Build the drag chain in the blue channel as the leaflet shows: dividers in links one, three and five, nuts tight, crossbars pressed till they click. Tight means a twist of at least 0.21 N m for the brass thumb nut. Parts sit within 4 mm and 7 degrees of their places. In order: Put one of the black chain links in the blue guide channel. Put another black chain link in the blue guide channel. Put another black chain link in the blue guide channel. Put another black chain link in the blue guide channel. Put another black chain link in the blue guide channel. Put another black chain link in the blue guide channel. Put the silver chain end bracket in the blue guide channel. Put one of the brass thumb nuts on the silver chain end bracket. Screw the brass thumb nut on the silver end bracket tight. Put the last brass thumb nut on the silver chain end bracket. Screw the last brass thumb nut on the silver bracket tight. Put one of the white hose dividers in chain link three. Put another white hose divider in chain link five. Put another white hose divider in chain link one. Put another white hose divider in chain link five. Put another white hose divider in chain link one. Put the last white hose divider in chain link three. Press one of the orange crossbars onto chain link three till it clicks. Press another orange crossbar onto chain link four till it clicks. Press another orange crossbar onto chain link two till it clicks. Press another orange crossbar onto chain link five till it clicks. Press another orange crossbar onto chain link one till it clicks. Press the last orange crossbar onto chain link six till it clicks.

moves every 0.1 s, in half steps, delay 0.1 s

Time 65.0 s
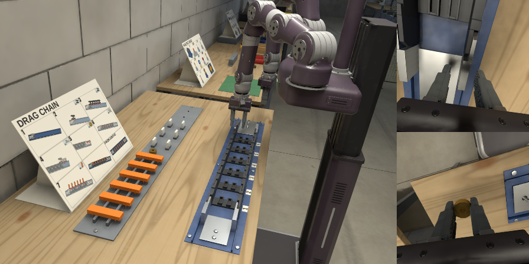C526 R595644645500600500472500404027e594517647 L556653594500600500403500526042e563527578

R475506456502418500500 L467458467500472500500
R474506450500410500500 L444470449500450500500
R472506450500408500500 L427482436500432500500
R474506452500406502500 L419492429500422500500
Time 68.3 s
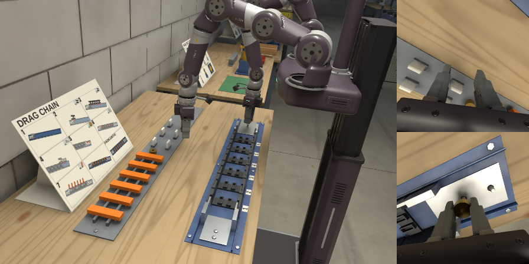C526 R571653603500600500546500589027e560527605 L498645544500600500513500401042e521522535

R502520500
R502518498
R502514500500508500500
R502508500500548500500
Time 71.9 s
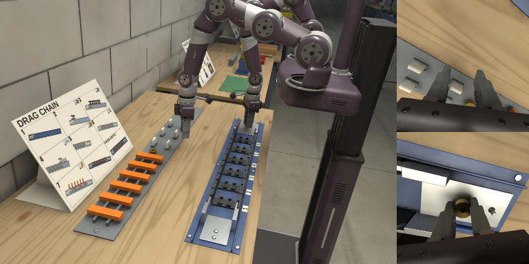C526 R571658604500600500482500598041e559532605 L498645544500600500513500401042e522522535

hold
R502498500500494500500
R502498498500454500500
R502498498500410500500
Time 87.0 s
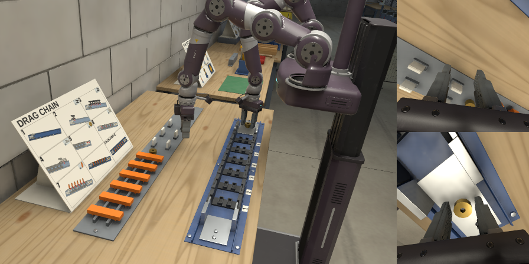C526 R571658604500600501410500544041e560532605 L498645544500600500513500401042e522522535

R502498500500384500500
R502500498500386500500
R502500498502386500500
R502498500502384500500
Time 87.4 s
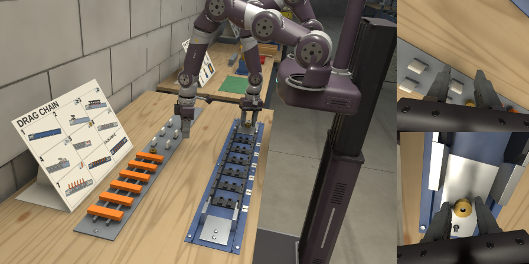C526 R571658604500600500407500462041e560532605 L498645544500600500513500401042e522522535

R502498500500386500500
R502498500500386500500
R502498500502386500500
R502498498502386500500
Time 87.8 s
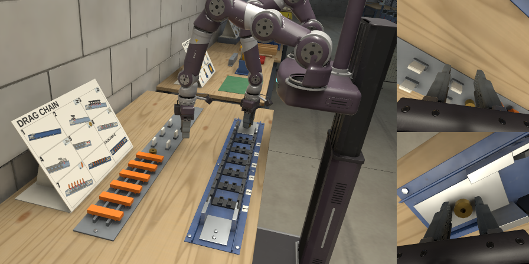C526 R571658604500600500468500405041e560532606 L498645544500600500513500401042e522522535

R502500498502386500500
R502500500502386500500
R500498500502386500500
R502498500502386500500
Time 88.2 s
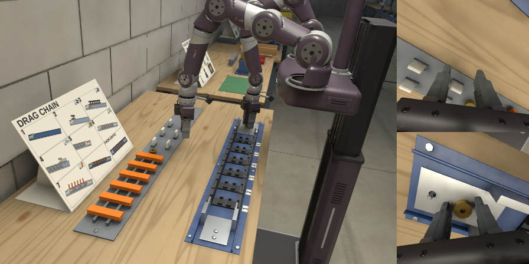C526 R571658604499600500550500413041e559532606 L498645544500600500513500401042e522522535

R502498500502386500500
R502498498502386500500
R500498498500386500500
R500500500500386500500
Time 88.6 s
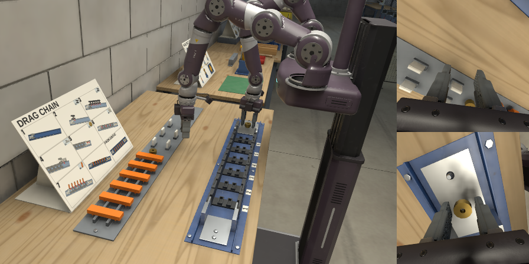C526 R571658604500600500598501479041e559532606 L498645544500600500513500401042e522522535

R502500500502386500500
R502498500502386500500
R502498500502386500500
R502498500500412500500
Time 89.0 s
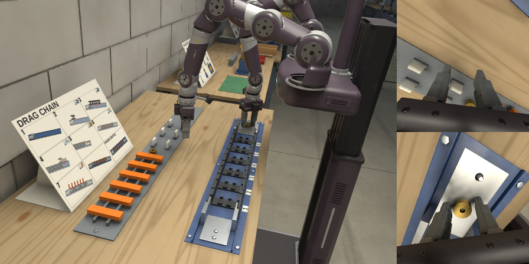C526 R571658604500600500581500559041e559532606 L498645544500600500513500401042e522522535

R502498498500456500500
hold
hold
R502500500500500500500
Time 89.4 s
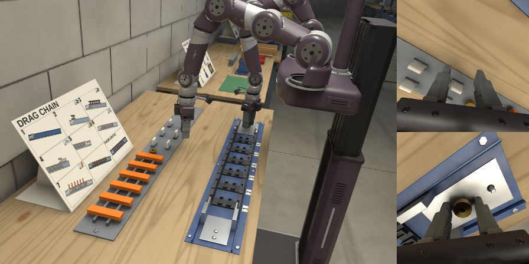C526 R571658604500600500559500580041e559532606 L498645544500600500513500401042e522522535

hold
hold
R500498500500500502460
hold
hold
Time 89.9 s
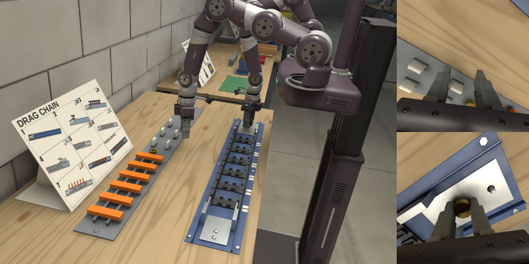C526 R571658604500600500559500581027e559532606 L498645544500600500513500401042e522522535

hold
R502498500500526500500
R502498500500570500500
R502498500500602500500
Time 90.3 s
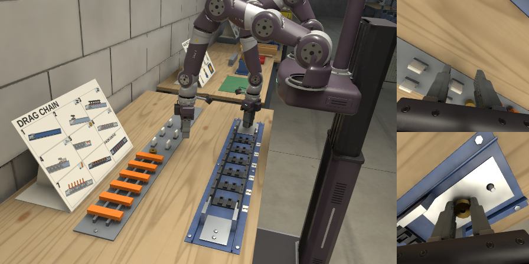C526 R571658604500600500576500565027e559532606 L498645544500600500513500401042e522522535

R502498500500614500500
R502498500498616500500
R502498498498614500500
R502498498498614500500
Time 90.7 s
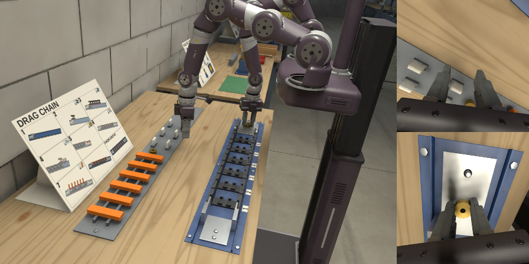C526 R571658604500600500599500487027e559532605 L498645544500600500513500401042e522522535

R502498500498614500500e504498500
R502498500498614500500
R502498500498614500500
R502498500500614500500
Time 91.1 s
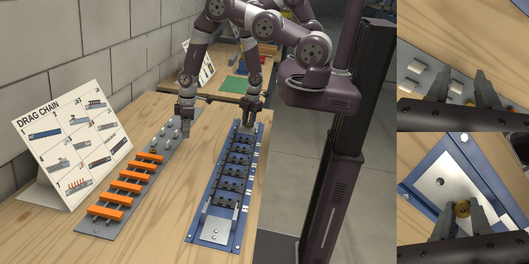C526 R571658604500600500556500417027e559532606 L498645544500600500513500401042e522522535

R502498500500614500500
R502498500498616502500
R500498500498614502500
R502498500498614500500
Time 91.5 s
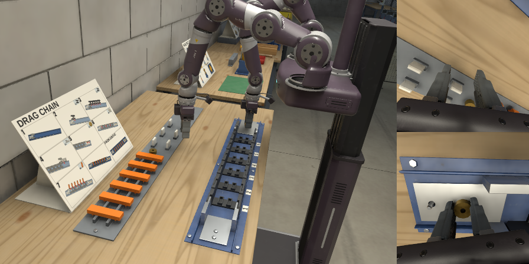C526 R571658604500600500475500403027e559532605 L498645544500600500513500401042e522522535

R502498500498616500500
R502498500498616500500e506498502 Le498502500
R502498500498614500500
R502498500498614502500
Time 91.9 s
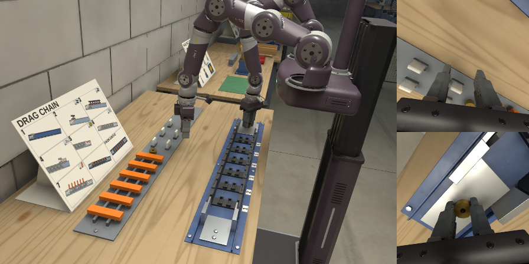C526 R571658603500600500411500455027e559532605 L498645544500600500513500401042e521522535

R502496500500614502500
R502496502500616502500
R502496502500616502500
R502496502500614502500
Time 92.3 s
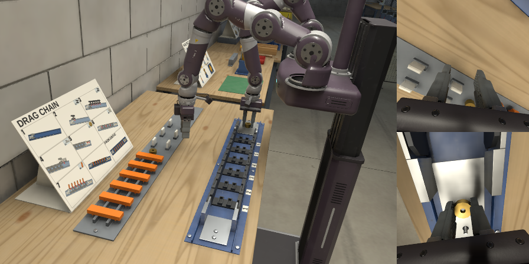C526 R571658603500600500407500536027e559532605 L498645544500600500513500401042e522522535

R502496500500616502500
R502496500500614502500
R502496500500614500500
R502496500500588500500
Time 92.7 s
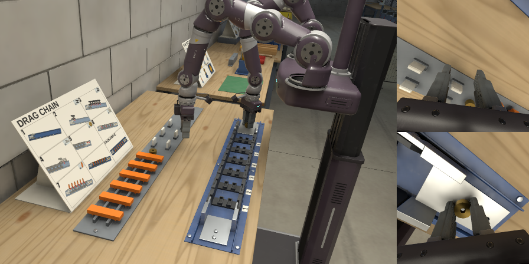C526 R571658604500600500465500594027e559532605 L498645544500600500513500401042e522522535

R504496500500546500500
hold
hold
hold
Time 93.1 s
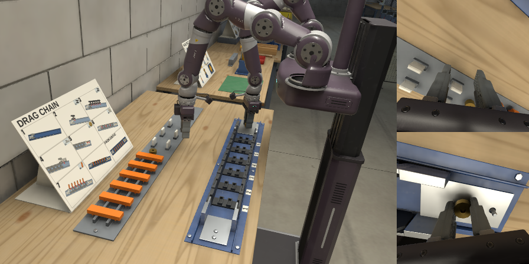C526 R571658604500600500485500599027e559532605 L498645544500600500513500401042e522522535

R504496500500498500514
hold
hold
hold
R500500500500474500500
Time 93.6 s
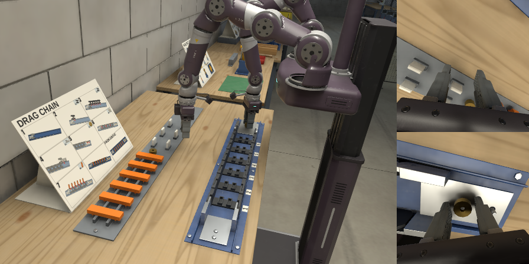C526 R571658604500600500484500599041e559532605 L498645544500600500513500401042e522522535

R500500500500430500500
R500498498500398500500
R502498498500388500500
R502498500500386500500
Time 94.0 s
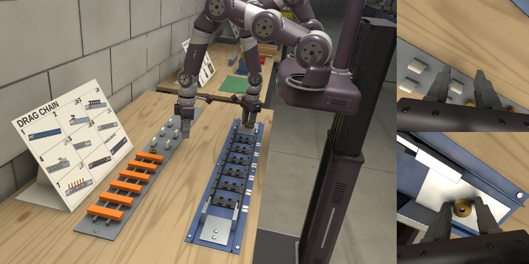C526 R571658604500600500436500577041e559532605 L498645544500600500513500401042e522522535

R502498500500384500500
R502498500500386502500
R502500500502384502500
R502500500502386500500
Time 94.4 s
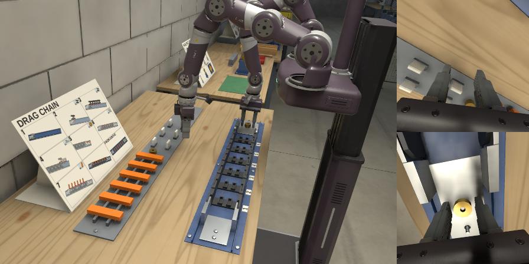C526 R571658604499600500400499503041e559532606 L498645544500600500513500401042e522522535

R502498498502386498500
R502498498500386500500
R500498500500386500500
R502498500502386500500
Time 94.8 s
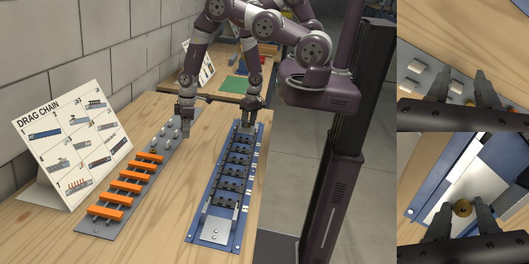C526 R571658604500600500432500427041e559532606 L498645544500600500513500401042e522522535

R502498500502384500500
R502500498502386500500
R500500498500386500500
R500498500500386500500
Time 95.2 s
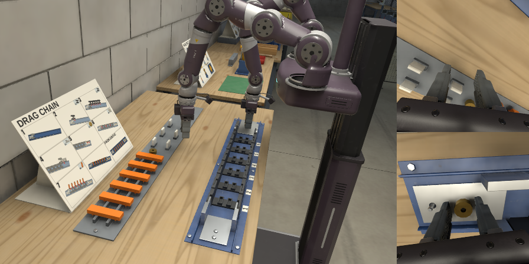C526 R571658604499600500510500400041e559532606 L498645544500600500513500401042e522522535

R502498500502386500500
R502498500502386500500
R502498500502384500500
R502498500502384500500
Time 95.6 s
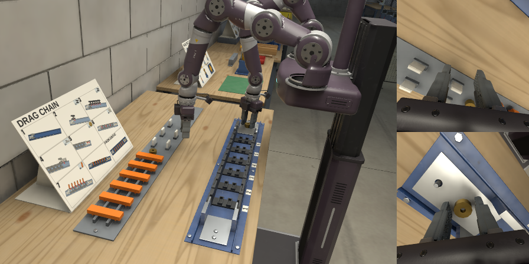C526 R571658604500600500581500441041e559532606 L498645544500600500513500401042e522522535

R502500498502386500500
R502500498502386500500
R502498500500384500500e504498500
R502498500500386500500
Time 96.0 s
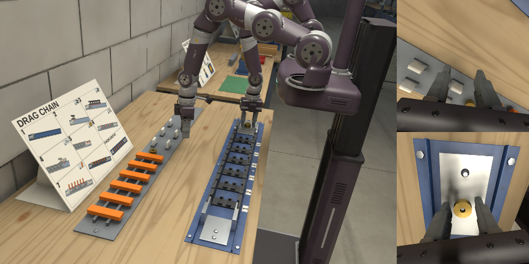C526 R571658604500600500598500522041e559532606 L498645544500600500513500401042e522522535

R502498500502386500500
R502498500502412500500
R500498498500454500500
hold
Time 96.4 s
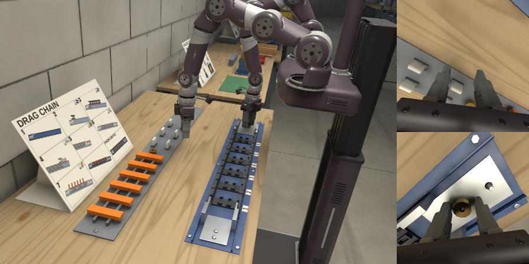C526 R571658604500600500560500580041e559532605 L498645544500600500513500401042e522522535

hold
R502500500
R502500500500502502460
hold
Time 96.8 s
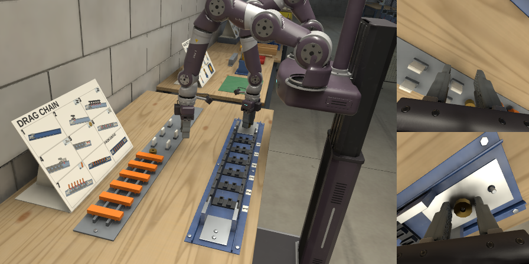C526 R571658604500600500559500581041e559532606 L498645544500600500513500401042e522522535

R502498500500500500500
hold
R502498500500526500500
R502498500500570500500
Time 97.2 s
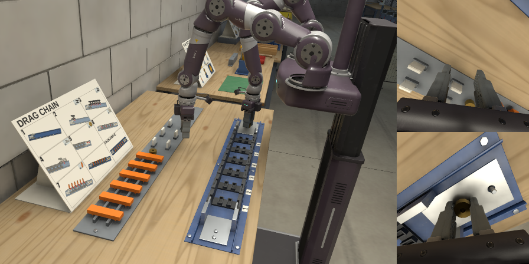C526 R571658604500600500560500580027e559532606 L498645544500600500513500401042e522522535

R502498500500600500500
R502498500498612500500
R502498500498612500500
R502498500498612500500
